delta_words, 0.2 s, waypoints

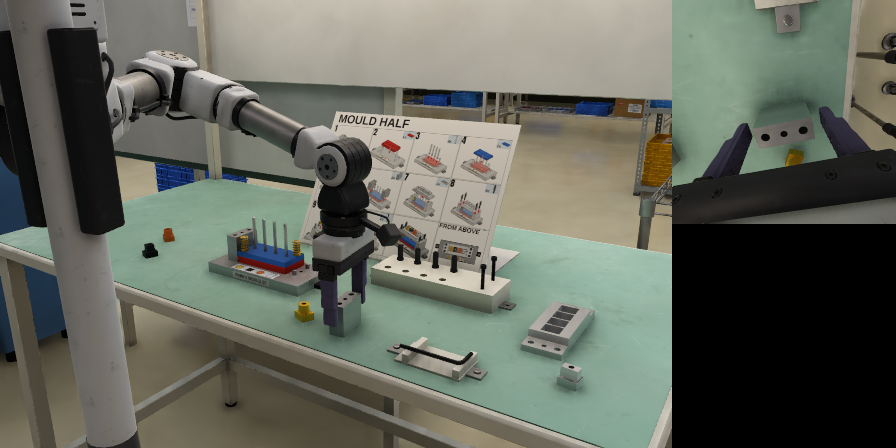R 5 413 892, 0 100 0, -48 0 -88, 80. Base. Camera 452, -1 30 95, 100 2 0

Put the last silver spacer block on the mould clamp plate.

R close 34 B500500500
